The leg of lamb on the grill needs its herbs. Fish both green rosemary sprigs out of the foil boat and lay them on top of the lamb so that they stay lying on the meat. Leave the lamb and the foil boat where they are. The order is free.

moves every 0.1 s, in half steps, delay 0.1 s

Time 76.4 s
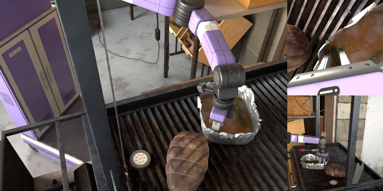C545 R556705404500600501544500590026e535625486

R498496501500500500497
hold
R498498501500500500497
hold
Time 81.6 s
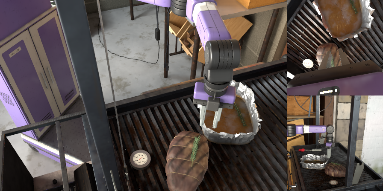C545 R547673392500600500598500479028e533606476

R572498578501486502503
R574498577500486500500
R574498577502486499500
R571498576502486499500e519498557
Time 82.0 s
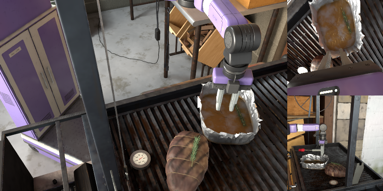C545 R563673408500600500599500489031e539607490

R570502574500486500500e517498553
R570514574500486500500e513506551
R566532567500486500500e509520541
R551556551500486500500e505530527
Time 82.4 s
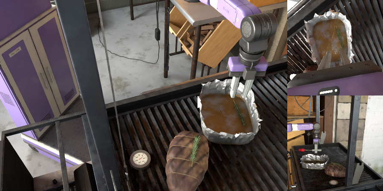C545 R578677424499600500600501500031e542609501

R533578534502488499500
R518584517502490499500
R508574505499494498500
R501558502
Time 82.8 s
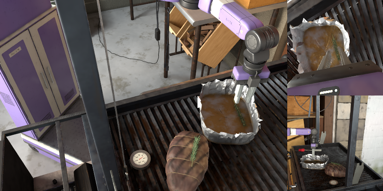C545 R584694429499600500600501508031e541619502

R501540502
R500520500
hold
hold
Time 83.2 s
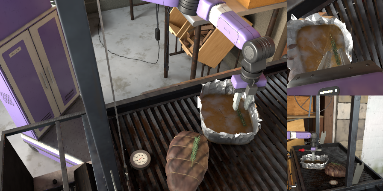C545 R584700429500600500600500508031e541622502

hold
R498508501500498500500
R498518501500496500500e500502496
R497522499e499506494
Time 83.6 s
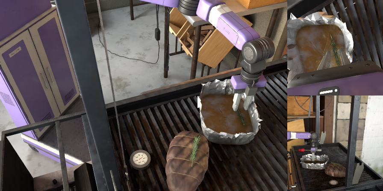C545 R584703429500600500600500509031e541623502

R498518501
R498510501
hold
hold
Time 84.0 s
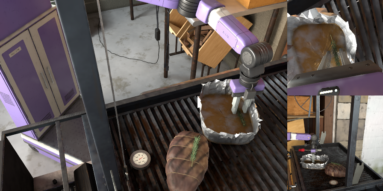C545 R584705429500600500600500509031e540624501

R497496499500500500497
hold
hold
R500498500500500500496
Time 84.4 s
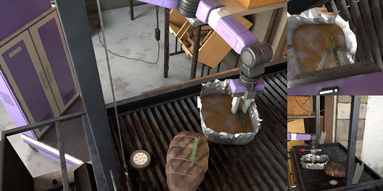C545 R584705429500600500600500509028e540624501

hold
R498496501500500500497
hold
R498496501500500500497
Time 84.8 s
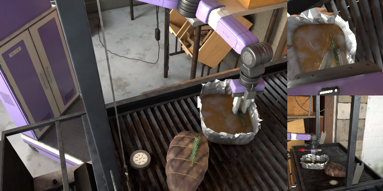C545 R584705429500600500600500509024e540624501

hold
R499498498500500500497
hold
R498498501500500500497
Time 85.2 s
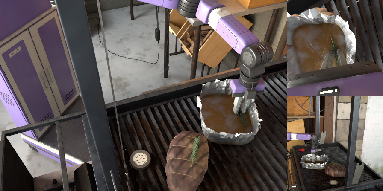C545 R584705429499600500600501509019e540624501

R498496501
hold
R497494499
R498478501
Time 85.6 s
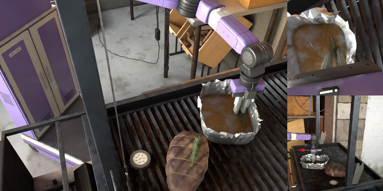C545 R584705429499600500600501509017e540624501

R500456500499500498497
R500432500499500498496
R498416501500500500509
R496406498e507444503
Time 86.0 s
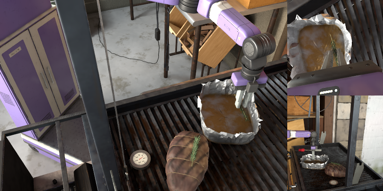C545 R584692429500600499600500509017e541618503

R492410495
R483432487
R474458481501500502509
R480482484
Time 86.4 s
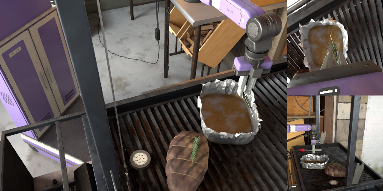C545 R581678426500600500600500509019e542609502

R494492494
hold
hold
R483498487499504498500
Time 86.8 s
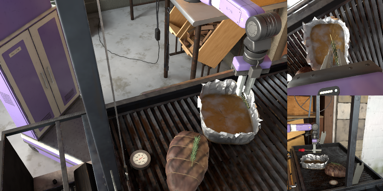C545 R580677426499600500600501509018e542609502

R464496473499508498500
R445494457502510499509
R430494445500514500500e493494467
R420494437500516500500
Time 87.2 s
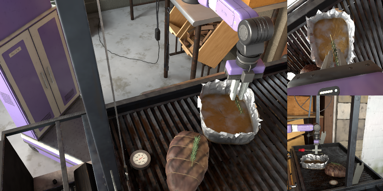C545 R569677417500600500600500501018e541609497

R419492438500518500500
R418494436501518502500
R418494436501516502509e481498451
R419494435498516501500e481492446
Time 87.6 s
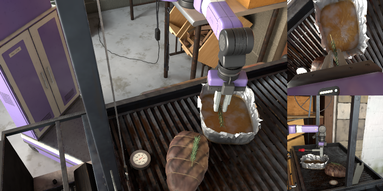C545 R552676403500600501599500489017e537609487

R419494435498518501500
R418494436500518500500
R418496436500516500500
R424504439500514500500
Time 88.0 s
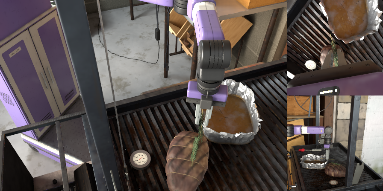C545 R534675389500600500597500476017e531609474

R433514445497512499509e469506446
R453522463497508499500e479504466
R476528484e489514483
R491528496500500500500e495518492
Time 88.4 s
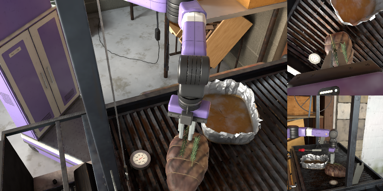C545 R524681380500600500595500470017e526611466

R497520499500500500511
hold
R498500501
hold
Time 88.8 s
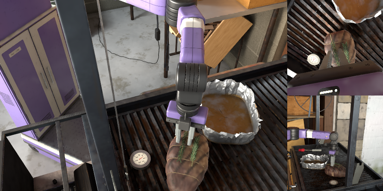C545 R523684380500600500595500470028e526612465

hold
hold
hold
R500478500
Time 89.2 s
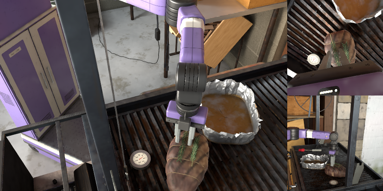C545 R523684380500600500595500470028e526612465

R499456503500500500532
R496432509
R490418518500500500540
R482412532500500500540e517454527
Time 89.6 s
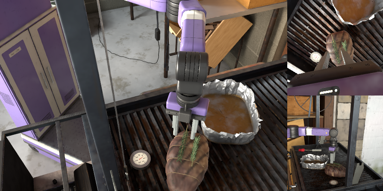C545 R523671382500600500595500470064e527606467

R475416546500500500540e522450538
R473426552500500500528
R472438550
R476452541
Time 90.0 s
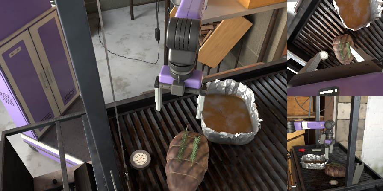C545 R517655392500600499595499470110e532598475

R483468529
R492484514
hold
R498496501
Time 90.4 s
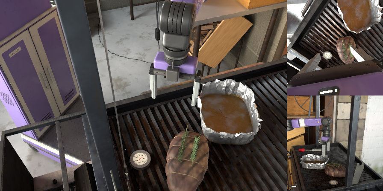C545 R515651395500600500595500470110e533596478

hold
hold
hold
hold
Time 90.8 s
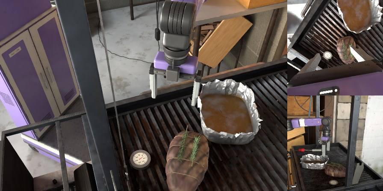C545 R515651395500600500595500470110e533596478

hold
R498498501
hold
hold
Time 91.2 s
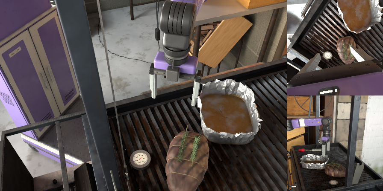C545 R515651395500600500595500470110e533596478

hold
hold
hold
hold
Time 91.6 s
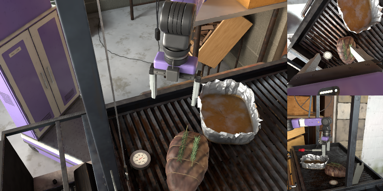C545 R515651395500600500595500470110e533596478

hold
hold
hold
hold
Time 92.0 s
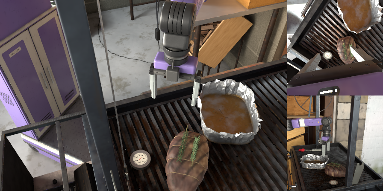C545 R515651395500600500595500470110e533596478

done
